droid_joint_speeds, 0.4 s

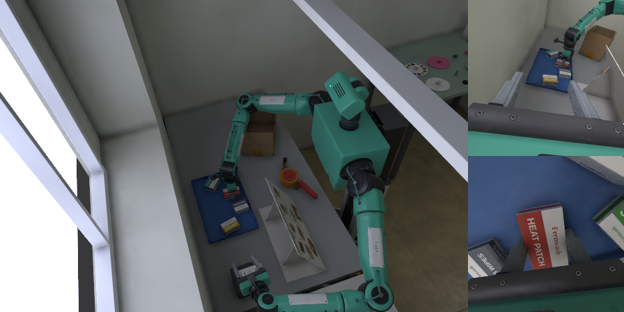R joints 74 36 -104 94 74 -68 65, 568 -171 23, 0 0 -100, -3 -100 0, 55. L joints 41 69 -37 86 146 -71 100, 599 386 331, 21 -94 -26, -98 -21 -1, 70. Torso joints 691. Base. Camera 641 981 1635, -6 -66 -75, -98 19 -8

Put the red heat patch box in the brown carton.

[0.15, 0.07, 0.01, 0.14, 0.10, -0.10, -0.03, 0.54, -0.01, 0.00, 0.00, 0.00, 0.00, 0.00, -0.01, 0.36, 0.003, 0.000, 0.000, 0.000]
